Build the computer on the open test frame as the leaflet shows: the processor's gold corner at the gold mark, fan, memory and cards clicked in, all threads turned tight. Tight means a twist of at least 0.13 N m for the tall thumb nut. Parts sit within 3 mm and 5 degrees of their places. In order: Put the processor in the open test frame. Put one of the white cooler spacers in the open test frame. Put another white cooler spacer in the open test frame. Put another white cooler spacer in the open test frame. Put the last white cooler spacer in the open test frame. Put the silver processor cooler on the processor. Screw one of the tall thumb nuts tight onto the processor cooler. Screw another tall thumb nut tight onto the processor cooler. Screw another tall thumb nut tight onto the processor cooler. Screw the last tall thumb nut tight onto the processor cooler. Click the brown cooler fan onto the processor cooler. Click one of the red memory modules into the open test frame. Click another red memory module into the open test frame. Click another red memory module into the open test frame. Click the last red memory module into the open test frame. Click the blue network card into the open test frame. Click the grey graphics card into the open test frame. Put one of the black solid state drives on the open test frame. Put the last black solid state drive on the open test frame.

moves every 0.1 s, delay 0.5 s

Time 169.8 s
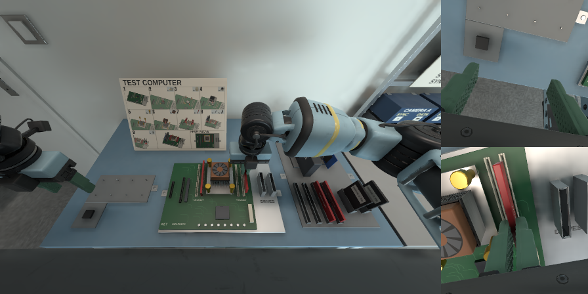C550 R516612317500600500600500500006e587559299 L400592292500600500600500501078e349542234 E500550

R501504500
R501507501
R501507501
R500505500
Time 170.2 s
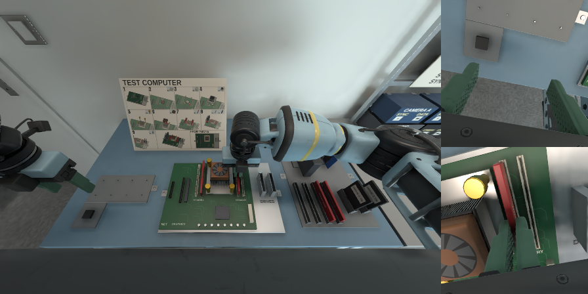C550 R510619318500600500600500500006e584562299 L400592292500600500600500501078e349542234 E500550

R500505500
R500505500
R500506500
R500507499
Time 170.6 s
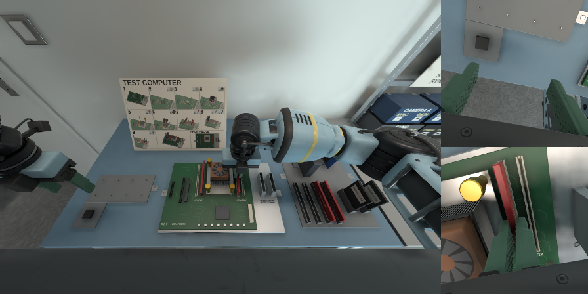C550 R510621319500600500600500500006e584563299 L400592292500600500600500501078e349542234 E500550

R501509499
R501511499499500500500
R501512499
R501512499
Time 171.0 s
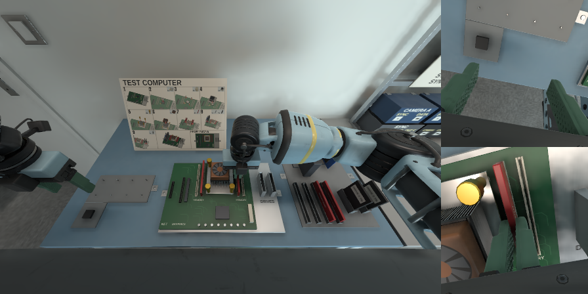C550 R510623319500600500600500500006e584564299 L400592292500600500600500501078e349542234 E500550

R501511499499500500500
hold
hold
R501506499
